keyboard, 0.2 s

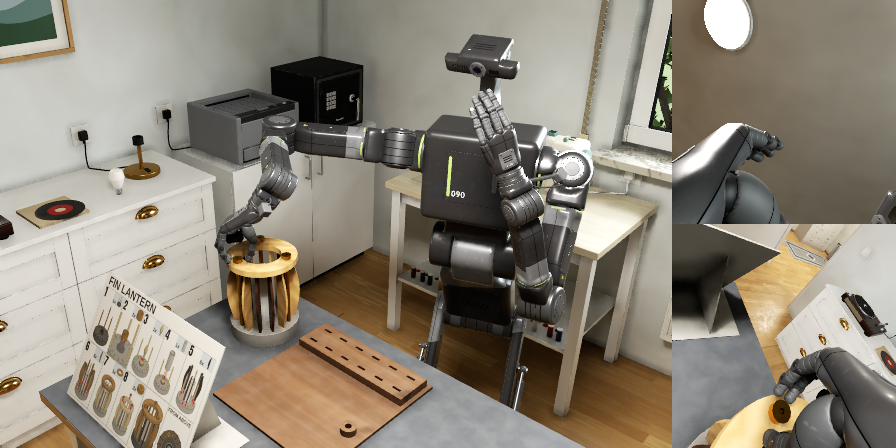R -240 806 1458, 0 100 0, -100 0 5, 34, tips 15 22 124, 24 71 125, 7 71 125, -10 40 65, -22 40 57. L 329 431 1433, -34 -53 78, 21 76 61, 96, tips 15 12 123, 21 -106 124, 4 -106 125, -13 -107 122, -28 -104 102. Base. Camera 1885, 0 44 90, 100 0 0

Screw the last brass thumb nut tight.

R> w1 z4 thumb 2 5 0 ring 0 -1 1 little 0 0 1 L> a1 w1
